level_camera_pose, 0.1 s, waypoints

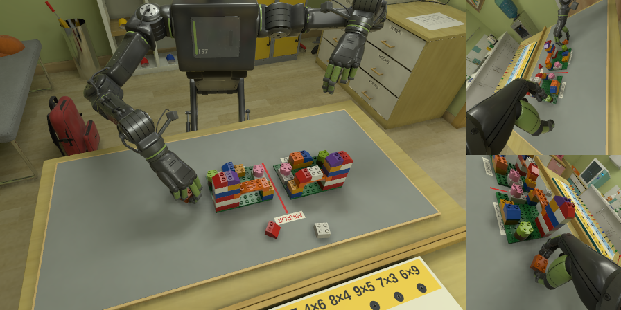R -122 640 485, -1 100 1, 85 1 -52, 35, tips 16 23 123, 24 73 125, 6 74 124, -10 40 66, -22 39 59. L 291 458 739, 1 100 -1, 51 0 86, 48, tips 14 -15 125, 24 -78 125, 7 -78 125, -10 -41 66, -22 -39 59. Base. Camera 673, 1 71 70, 100 -1 0
R469660371499600501585501448035t500500500i500500500m500500500r500500500l500500500 L573615435501600499551500586048t500500500i500500500m500500500r500500500l500500500 B500500500

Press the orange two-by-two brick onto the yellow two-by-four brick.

R469661371499600500585501448031t499501501i500498500m500497501r500500501l501500500 Lt500500499r500500499 B500499500
